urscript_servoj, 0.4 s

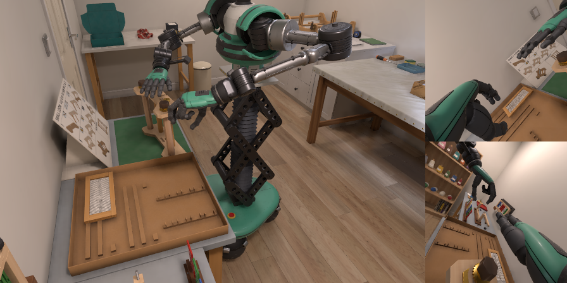R joints 67 13 -79 95 53 -34 17, 423 236 275, 14 44 -89, 33 83 46, 30, tips 55 104 74, 27 144 97, 4 154 101, -17 145 98, -40 124 85. L joints 75 116 -86 113 141 -28 -56, 397 470 309, 37 -15 -92, -87 31 -39, 44, tips 15 -17 125, 24 -77 126, 6 -77 126, -10 -40 66, -21 -39 59. Torso joints 364. Base. Camera 565 1252 750, -27 -80 -54, -95 32 0
servoj([1.1706, 0.2193, -1.3767, 1.6579, 0.9217, -0.5908, 0.2973]) # right
rq_move(176) # right
set_thumb([0.055, 0.104, 0.074]) # right
set_index([0.027, 0.144, 0.097]) # right
set_middle([0.004, 0.154, 0.101]) # right
set_ring([-0.017, 0.145, 0.098]) # right
set_little([-0.040, 0.124, 0.085]) # right
servoj([1.3077, 2.0228, -1.4972, 1.9663, 2.4580, -0.4841, -0.9783]) # left
rq_move(137) # left
set_thumb([0.015, -0.017, 0.125]) # left
set_index([0.024, -0.077, 0.126]) # left
set_middle([0.006, -0.077, 0.126]) # left
set_ring([-0.010, -0.040, 0.066]) # left
set_little([-0.021, -0.039, 0.059]) # left
set_torso([0.364])
set_base([0.000, 0.000, 0.0000])

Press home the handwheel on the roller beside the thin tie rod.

servoj([1.1125, 0.1909, -1.4591, 1.5555, 0.9092, -0.4590, 0.2408]) # right
set_index([0.027, 0.144, 0.096]) # right
set_little([-0.040, 0.125, 0.084]) # right
servoj([1.3033, 2.0200, -1.4974, 1.9562, 2.4557, -0.4876, -0.9754]) # left
set_index([0.024, -0.077, 0.125]) # left
set_little([-0.021, -0.039, 0.060]) # left
set_base([0.000, 0.000, -0.0002])
